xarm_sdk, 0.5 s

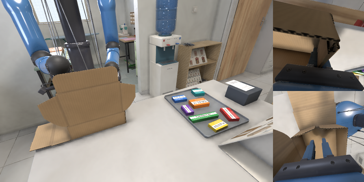R 452 -81 867, 0 0 -100, -100 2 0, 26. L 474 122 811, 50 -3 -87, 2 100 -2, 13. Base. Camera 990 6 1234, -80 32 -51, 40 91 -5
right.set_servo_cartesian([451.8, -80.9, 866.9, -180.0, 0.0, -91.3])
right.set_gripper_position(231)
left.set_servo_cartesian([474.1, 122.5, 811.5, -178.5, 29.8, 179.5])
left.set_gripper_position(114)
base.move(0.0, 0.0, 0.0)

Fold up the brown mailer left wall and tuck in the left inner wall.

right.set_servo_cartesian([450.1, -81.0, 867.3, -180.0, -0.1, -91.3])
left.set_servo_cartesian([472.1, 122.1, 812.2, -178.3, 29.9, 179.6])
left.set_gripper_position(58)
